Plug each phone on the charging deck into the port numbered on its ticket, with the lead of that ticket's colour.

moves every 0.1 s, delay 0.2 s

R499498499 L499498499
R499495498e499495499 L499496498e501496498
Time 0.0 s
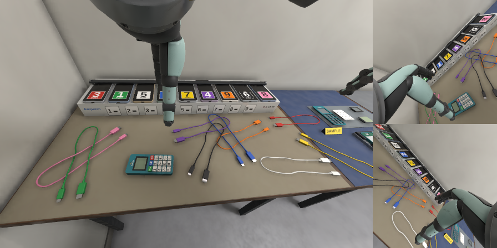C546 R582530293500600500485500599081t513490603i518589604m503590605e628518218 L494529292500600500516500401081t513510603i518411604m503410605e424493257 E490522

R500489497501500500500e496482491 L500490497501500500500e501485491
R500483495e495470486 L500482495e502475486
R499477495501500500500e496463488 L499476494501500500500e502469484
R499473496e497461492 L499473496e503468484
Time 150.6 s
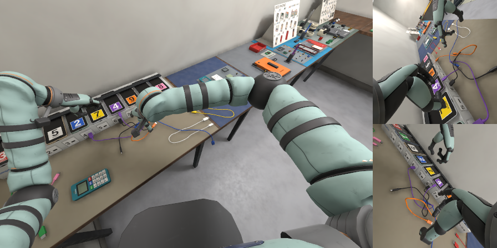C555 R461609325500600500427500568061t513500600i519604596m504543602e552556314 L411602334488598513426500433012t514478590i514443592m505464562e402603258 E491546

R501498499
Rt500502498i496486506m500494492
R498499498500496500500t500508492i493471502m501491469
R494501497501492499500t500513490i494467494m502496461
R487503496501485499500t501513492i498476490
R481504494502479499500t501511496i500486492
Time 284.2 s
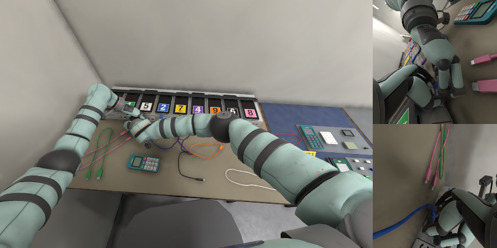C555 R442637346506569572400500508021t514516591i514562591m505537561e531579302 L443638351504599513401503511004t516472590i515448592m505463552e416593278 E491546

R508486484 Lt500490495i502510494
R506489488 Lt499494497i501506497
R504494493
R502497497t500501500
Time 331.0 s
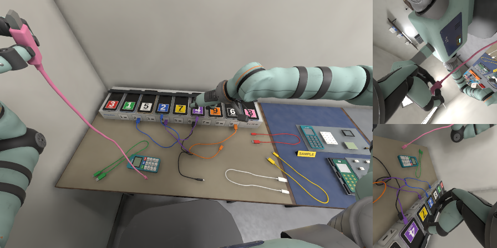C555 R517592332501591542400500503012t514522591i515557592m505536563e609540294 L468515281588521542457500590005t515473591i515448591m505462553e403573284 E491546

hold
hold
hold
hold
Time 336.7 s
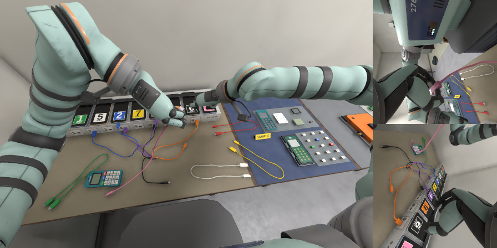C555 R517592332501591542400500503012t514522591i515557592m505536563e608540294 L497559297547579540434500576005t515473590i515448591m505462553e413574288 E491546

hold
hold
hold
Rt500498500i500502500 L501504501499498501500
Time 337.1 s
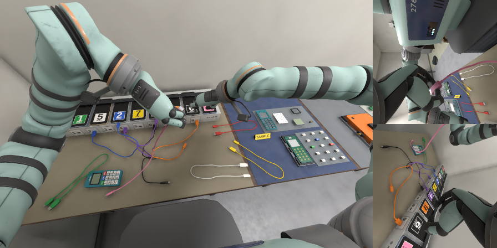C555 R517592332501591542400500503012t514522591i515557592m505536563e609540294 L497559297547579540434500576005t515473590i515448591m505462553e414574288 E491546

Rt499496500i499503500 L501511504498495502500
L501521508497490504500
Rt500498500 L501530511495486505500
L502538515493483506500e502520491
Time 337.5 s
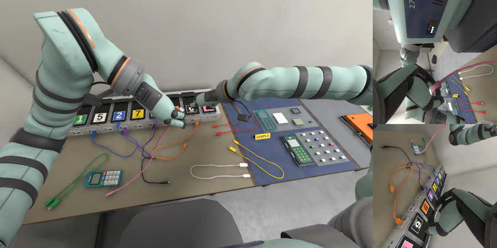C555 R517592332501591542400500503015t514520591i514559592m505536563e608540294 L497562298544580541432500573005t515473590i515448591m505462553e413575288 E491546

L504543518492481506500e505523490
L504545519491480506500e506523490
L503546519490480506500e507522490
L503546519490480505500e508522489
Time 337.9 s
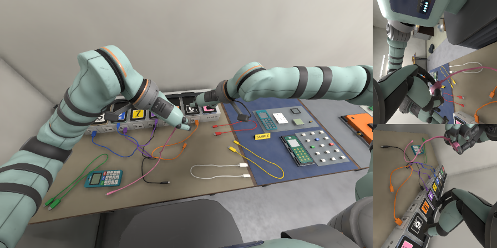C555 R517592332501591542400500503017t514518591i514560592m505536563e609540294 L498579306527587541416500554005t514473590i515448591m505462553e414583284 E491546

L503546519490479504500e510522488
L503546520490479503500
R499500498 L502546520490480502500
R498505495503499500500 L502545520490481501500
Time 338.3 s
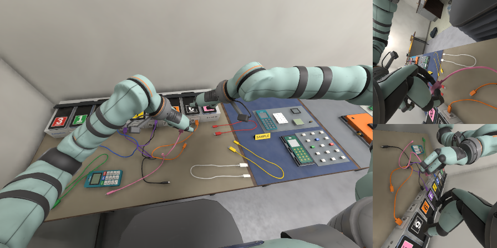C555 R517592332501591542400500503017t514518591i514560592m505536563e608540294 L499600314508595531404500526005t514473590i515448591m505462553e417593279 E491546

R497513491506497500500 L503543520491482500500
R496525486510495500500 L504536521493485500500e518513494
R494535481514493500500 L504530521495488500500e519509498
R492541479516492501500 L506522521497493500500e518503502
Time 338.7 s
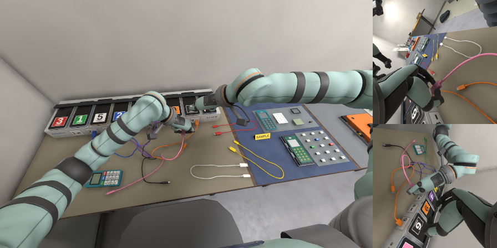C555 R516595331500589546400500501017t514518591i514560592m505536563e609543294 L500621323499599517400500498005t514473590i515448591m505462553e423600275 E491546

R491544481517493501500 L507515520499497500500e517497506
R491541490514494501500 L507509518e511491510
R491535500510495501500 L505507516e506488511
R491527509506497501500 L503504512e505491508
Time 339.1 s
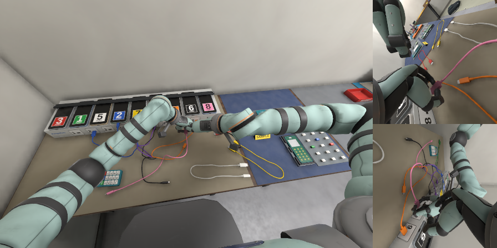C555 R513613324494576565400500491017t514518591i514560592m505536563e609562292 L503632332497599510401499487005t514473590i515448591m505462553e431601276 E491546

R492519513 L502501507
R494512511 L500500502
R497506507
R498502503
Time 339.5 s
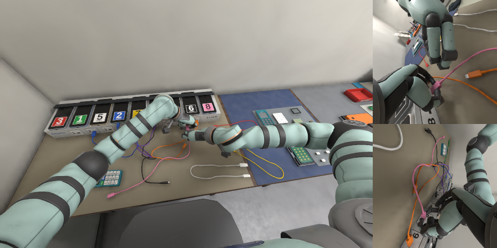C555 R509626327490569571401500486017t514518591i514560592m505536563e606575290 L505635338497599510401499487005t514473590i515448591m505462553e433598279 E491546

L500498499
hold
hold
L494500504499500496500
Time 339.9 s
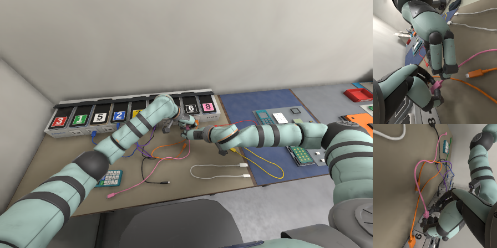C555 R508628329490569571401500486017t514518591i514560592m505536563e605576291 L505635338497599511401499486005t514473590i515448591m505462553e433598279 E491546

L489503508498500492500
R499499500 L487504509497500491500
R498500501 L488504509498500492500
R497500502 L493503508
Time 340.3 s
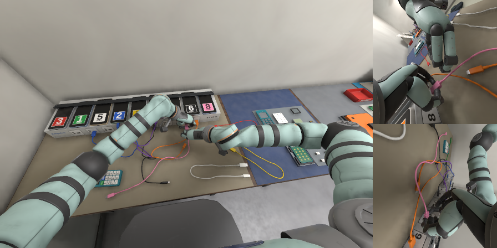C555 R508628329490569571401500486017t514518591i514560592m505536563e605576291 L503636340503600509401504487005t514473590i515448591m505462553e432598279 E491546

R496501503 L497502505500500499500
R495502504 L499501503
R495502504 L499500501500501500500
R495501504 L499499500500507500500
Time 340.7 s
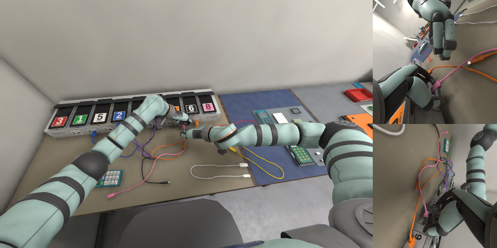C555 R508629330490569571401500486017t514518591i514560592m505536563e604576292 L500638343510599507402511487005t514473590i515448591m505462553e433598279 E491546

R494501504 L499499501500510500500
R495502505 L499499501500494500500
R496502504 L499498501500479500500
R496500502 L498498500500493500500
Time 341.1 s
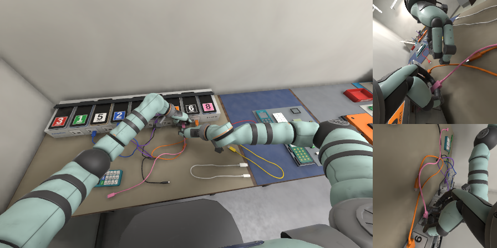C555 R505630333490569571401500486017t514518591i514560592m505536563e601577294 L500639344511599505401511495005t515473590i515448591m505462553e435596281 E491546

R497499501 L498498500500513500500
L500498501500510500500t500493498i502508496
R500499500 L500498501500498500500
L499498500501495500500
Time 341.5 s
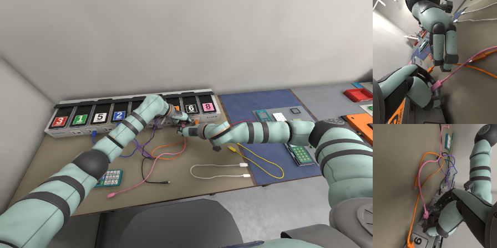C555 R504631335490569571401500486017t514518591i514560592m505536563e600578295 L500639345510599506401511488005t515473590i515448592m505462553e434597280 E491546

hold
hold
hold
R496504502t501506500i501494500 Lt500490495i501511494
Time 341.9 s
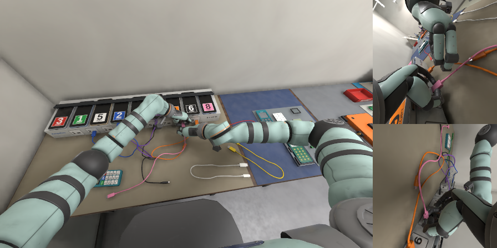C555 R504631335490569571401500486017t514518591i514560592m505536563e600578294 L500638345510599507402511486005t515473591i516448592m505462553e433597280 E491546

R493509505t501511500i502489500 Lt500489494i501512493
R491511508t500502499i500498499 Lt501488494
R491512508t500505498i501496498m500500498
R494510507t500499500i500496500m500501500
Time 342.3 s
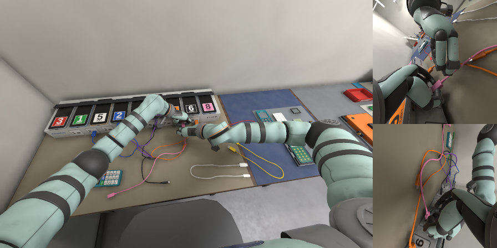C555 R503633336490569571401500486011t515522591i515556592m505536563e598579295 L500639345510599507402511486005t515473591i515448592m505462553e433597280 E491546

R497507505t500505501i500496501m500501500
R499504502t500501501i500496501m500500501
Rt500503500
Rt500502500
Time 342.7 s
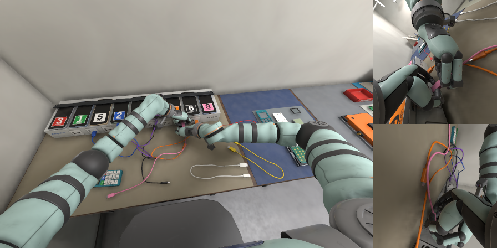C555 R500638339490569571401500486006t515526590i515551592m505537562e594582296 L500638345510599507402511486005t515473591i515448592m505462553e433597280 E491546

Rt500502500
Rt501502498i501496498m500500499
R499498500t501507496i502491496m500500497
Rt500500499i500499499m500501500
R499499501t500504499i500497499m500500499
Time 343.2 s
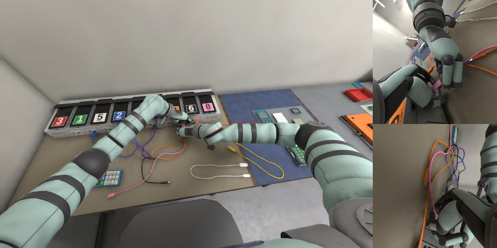C555 R500639340490569571401500486001t515529590i515549592m505536562e594583296 L500638345510599507402511486005t515473591i515448592m505462553e433597280 E491546

R499499503t499499502i498504502m500500502
R499498506i499504502
R499498508i499505502
R500498509501501500500t499498502i499504502 L499499501
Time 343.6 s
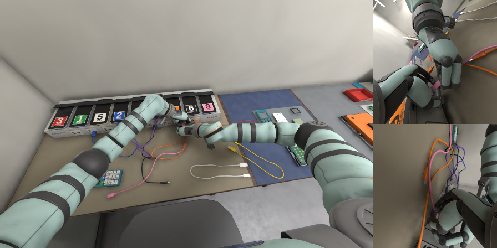C555 R500639340490569571401500486000t515532589i516545590m505537561e594582296 L500638345510599507402511486005t515473591i515448592m505462553e433597280 E491546

R500497511t498498502
R500498512501501499500 L500499501
R500498511t497497502 L500499501
L500499501
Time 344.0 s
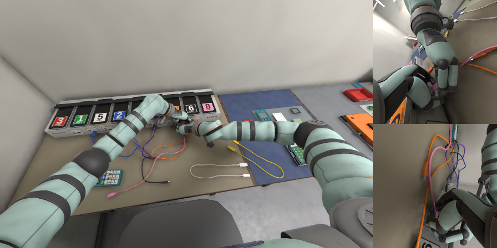C555 R500638343490569572401500486000t516532590i516548591m505537562e593582297 L499638346510599507402511486005t513472590i515448592m505462553e434597281 E491546

Rt496497503 L500499501499500499500
Rt498501500i500499500
R500499507t499505498i501495498m500500497
R500499505500500500500t499509496i501492497
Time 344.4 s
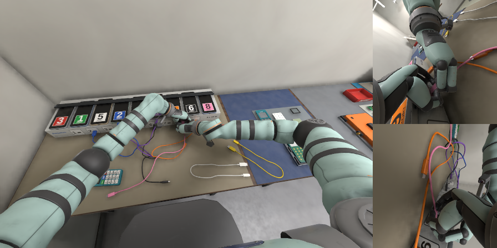C555 R500638344490569572401500486000t517532590i516548591m505537562e593582298 L499638347510599507402511486005t513473590i515448592m505462553e434596282 E491546

R500499504i501493497
Rt499508496m500500497
Rt499507497i501494498
Rt499506497i501495498m500500497
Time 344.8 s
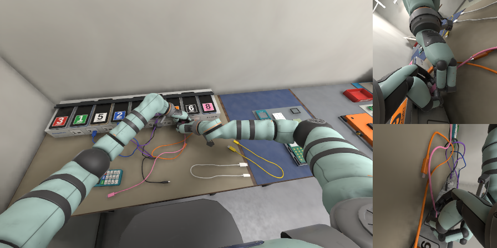C555 R500638344490569572401500486000t517533589i516547590m505537559e593581298 L500638347511599507402511487005t513473590i515448592m505462553e434596281 E491546

Rt499505498
R500499502t498501499i499500500m500499500
R499499501t497492502i498507501m500500504
R499499500t497486501i498513502m500500505
R499498499t497485501i498514502m500500505 L499499500
R500496496t497485502i498513502m500500502 L499499499
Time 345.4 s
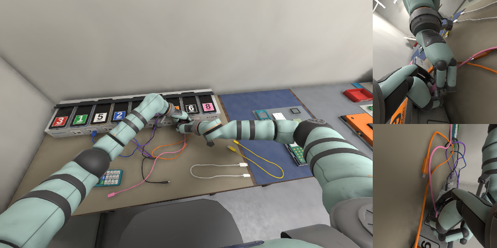C555 R500638344490569572401500486000t517532589i516548589m505536558e593581298 L500638347511599507402511487005t513473590i515448592m505463553e434597281 E491546

R501492492t498492501i499504500m500500501 L499498499500499500500
R505487486t500498500 L499498498
R508484482t500502500
R508486484i500499500
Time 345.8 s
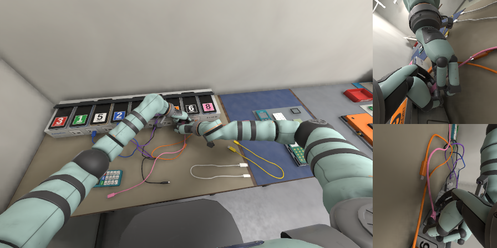C555 R500637342490569572401500486021t514516591i514563592m505536562e594581297 L500638346510599507402511486005t513473590i515448592m505463553e434597280 E491546

R507489487499500500500 L499498499499500499500
R504493492
hold
hold
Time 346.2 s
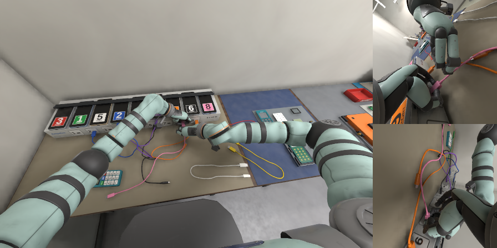C555 R504631335490569571401500486018t514518591i514561591m505536562e599579294 L499638346511599507402512486005t513472590i515448592m505462553e433597280 E491546

hold
R499497497t501504500i501496500 Lt502494498i501507497
R500494495t500502499i500497499 Lt499500500i500501500
R501491492t500501499i500498500 Lt500501500i500499500
R502487487i500499500 Lt500502500i500498500
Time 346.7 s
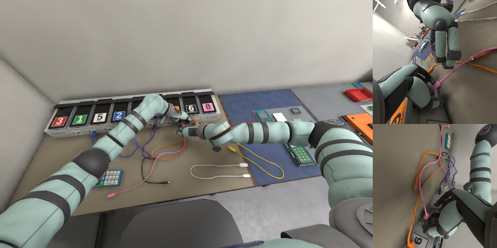C555 R504630334490570571401500486016t514519591i514559591m505536562e600578294 L499638346511599507402512486005t513473590i515448592m505462553e433597280 E491546

R505481480t500505499i501494499m500500498 Lt501503500i500498500
R508475475t500500501i500499500m500500501 Lt500503500i500497499
R511471470t501505499i501495498m500500499 L499495499t500504500i499496499m500501503
R513469469499500500500t500499501i499502501m500500501e516480494 L499492498t501504500m500502505
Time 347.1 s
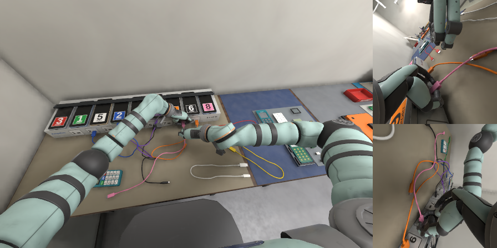C555 R506624327490570571401500486012t514522590i515556591m505536561e603576293 L500638346511599507402512486008t513475590i515446592m505462553e433597280 E491546

R512466478496502500500e513471499 L500486496m500501508
R511465491492503499500 L500480492
R510465509488505498500t500499500 L501473486m500499506
R508465524484507498500i500501500 L501467480m500499503
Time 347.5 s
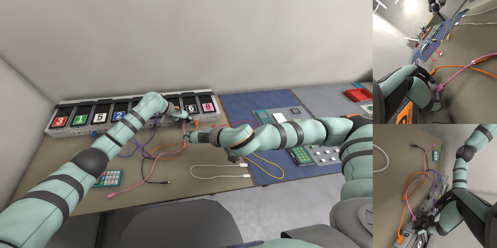C555 R511611317492573568401500488012t514522591i514556591m505536562e609568291 L500634345511599507402512486013t514479590i514442591m505464559e432597280 E491546

R506466531483508499500 L497464476502500500500m500500501
R504470530485508500500 L492465473504500501500
R502477522489506500500 L481469472507500502500
R501485514493503500500 L469474474510500503500
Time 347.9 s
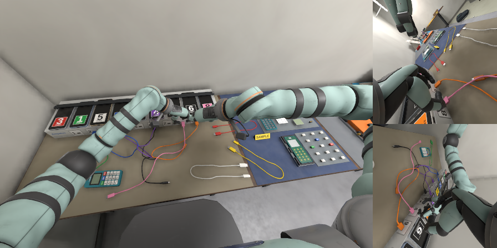C555 R516597327499586551400500499013t514522590i514557592m505536562e610548293 L499620336511599510402512486014t514479590i514442591m505463562e425596279 E491546

R501492506 L458479477514500505500
R500497501499501500500 L450483479517500506500e457503472
L447485479518500506500e458504465
L446486480519499506500e459501459
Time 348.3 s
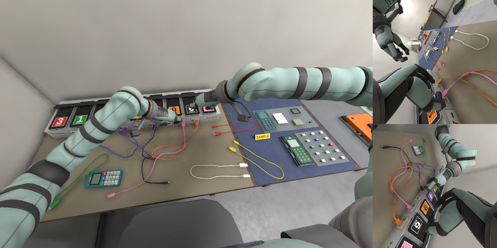C555 R517592332501590543400500503013t514522590i514558592m505536562e609541294 L484610327505596528401509487014t514479590i514442591m505464562e409595273 E491546

L445486480519499507500e461498453
L446487480518499507500e466498449
L452488482517498506500
L460491486514498505500
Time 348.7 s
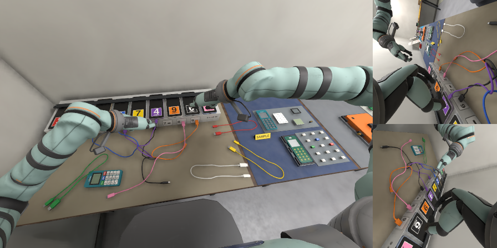C555 R517592332501591542400500503013t514522590i514558592m505536562e609541294 L461604319496584554401504488014t514479590i514442591m505464562e391596255 E491546

L471493490510499504500
L481495493507499502500
L491497497
L497498499501500501500
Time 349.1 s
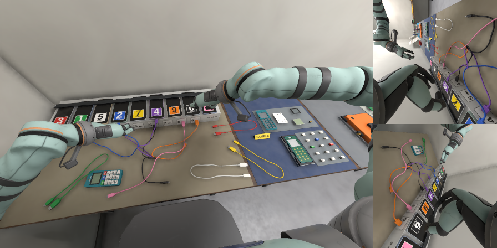C555 R517592332501591542400500503013t514522590i514558592m505536562e609541295 L445600314491572569401500486014t514479590i514442591m505464562e381595236 E491546

hold
hold
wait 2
L501499499
R501499499
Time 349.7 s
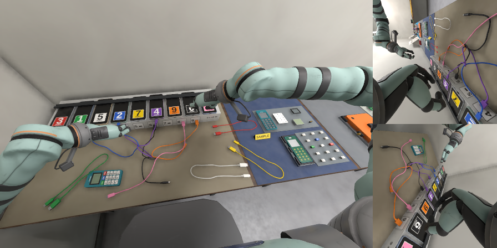C555 R517592332501591542400500503013t514522590i514558592m505536562e609541295 L444600314490571570401500486014t514479590i514442591m505464562e380594232 E491546

hold
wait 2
Le510513500
Le524530500
Le535538501
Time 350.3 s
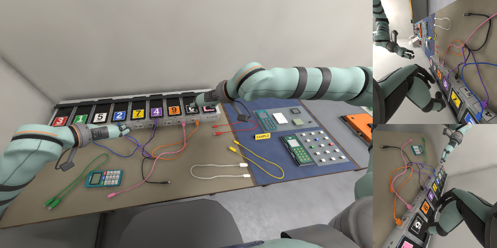C555 R517592332501591542400500503013t514522590i514558592m505536562e609541294 L444600314490571570401500486014t514479590i514442591m505464562e380594232 E491546

Le540537503
Le544534505
Le547530506
Le549526508
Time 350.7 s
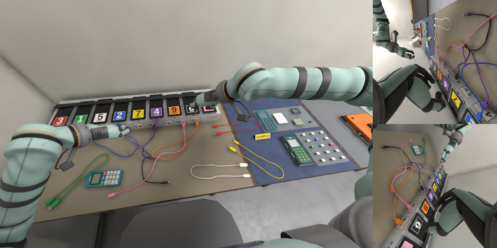C555 R517592332501591542400500503013t514522590i514558592m505536562e609541294 L444600314490571570401500486014t514479590i514442591m505464562e393609232 E491546

Le551521510
Le551516511
Le535509508
hold
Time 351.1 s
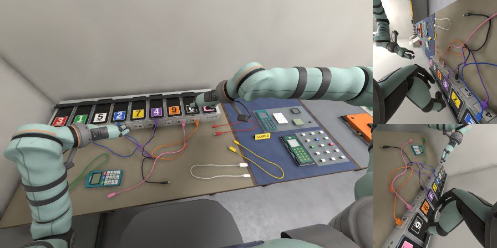C555 R517592332501591542400500503013t514522590i514558592m505536562e609541294 L444600314490571570401500486014t514479590i514442591m505464562e414620235 E491546

hold
hold
B500501503
B500504513
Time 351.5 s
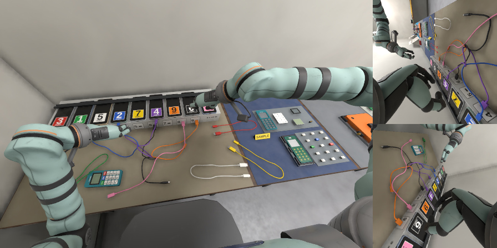C555 R517592332501591542400500503013t514522590i514558592m505536562e609541294 L444600314490571570401500486014t514479590i514442591m505464562e423622237 E491546

B500508526
B499511538
B499515549
B499518558
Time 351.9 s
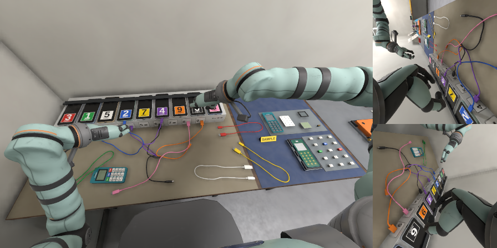C555 R516592332501591542400499503013t514522590i514558592m505536562e609541293 L443600314490571570401499486014t514479590i514442591m505464562e423622238 E491546

L499499499 B499520566
B498521571
B498522574
B498523576
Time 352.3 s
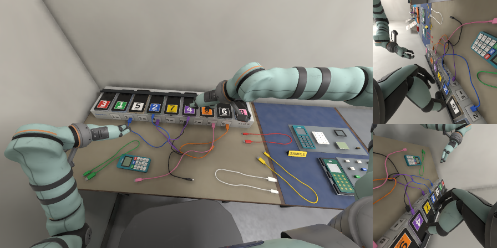C555 R517592332501591542400500503013t514522590i514558592m505536562e612541291 L444600314490571570401500486014t514479590i514442591m505464562e425622239 E491546

B499523574
B499521569
B499519564
B499517556
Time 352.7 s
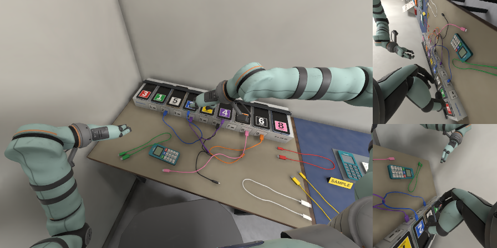C555 R517592332501591542400500503013t514522590i514558592m505536562e612541292 L444600314490571570401500486014t514479590i514442591m505464562e425622239 E491546

B499514546
B499511534
B500507522
B500503510
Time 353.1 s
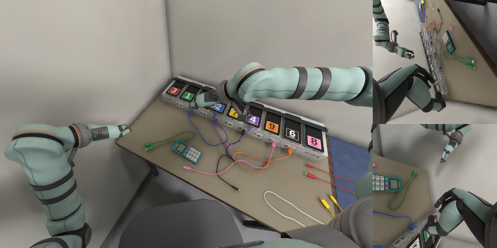C555 R517592332501591542400500503013t514522590i514558592m505536562e611541293 L444600314490571570401500486014t514479590i514442591m505464562e425622238 E491546

hold
hold
hold
hold
